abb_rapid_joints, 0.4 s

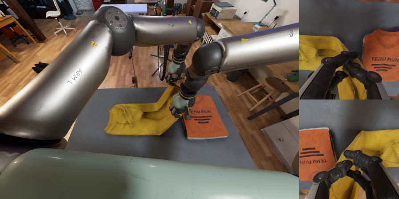R joints 118 30 -111 132 -69 14 94, 385 -124 272, -1 0 -100, -11 99 0, 0, tips 0 -2 141, 23 -1 143, 0 14 148, -23 -3 143. L joints 109 -16 -118 53 -73 33 -105, 594 -105 277, 1 1 -100, 9 -100 -1, 0, tips 0 -2 142, 23 9 142, 0 -19 146, -23 -1 143. Torso joints 799. Base. Head 5 55. Camera 129 -3 735, 57 6 -82, 9 -100 -1
T_ROB_R: MoveAbsJ [118.1,30.4,-111.3,132.1,-69.5,13.8,93.6], vmax, fine, tool0;
T_ROB_R: g_MoveTo 0.0;
T_ROB_R: Set_thumb [0.0,-2.2,141.3];
T_ROB_R: Set_index [23.0,-1.4,142.8];
T_ROB_R: Set_middle [0.0,13.9,147.5];
T_ROB_R: Set_ring [-23.0,-3.3,142.9];
T_ROB_L: MoveAbsJ [108.7,-15.9,-118.0,53.1,-73.4,33.4,-105.2], vmax, fine, tool0;
T_ROB_L: g_MoveTo 0.0;
T_ROB_L: Set_thumb [0.0,-1.9,142.1];
T_ROB_L: Set_index [23.0,9.5,141.7];
T_ROB_L: Set_middle [0.0,-19.1,146.5];
T_ROB_L: Set_ring [-23.0,-0.5,143.4];
Set_torso [799.4];
Set_base [0.0,0.0,0.0];
Set_head [5.0,54.9];

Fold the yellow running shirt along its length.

T_ROB_R: MoveAbsJ [118.1,31.5,-111.6,132.4,-69.4,13.6,92.7], vmax, fine, tool0;
T_ROB_R: Set_thumb [0.0,7.7,135.5];
T_ROB_R: Set_index [23.0,-1.7,142.7];
T_ROB_R: Set_middle [0.0,0.5,142.8];
T_ROB_R: Set_ring [-23.0,-2.7,142.6];
T_ROB_L: MoveAbsJ [108.5,-17.3,-118.8,51.3,-73.5,34.3,-105.6], vmax, fine, tool0;
T_ROB_L: Set_thumb [0.0,-13.4,134.9];
T_ROB_L: Set_index [23.0,10.3,141.5];
T_ROB_L: Set_middle [0.0,-7.5,143.0];
T_ROB_L: Set_ring [-23.0,1.5,142.5];
Set_base [-13.8,99.1,0.0];
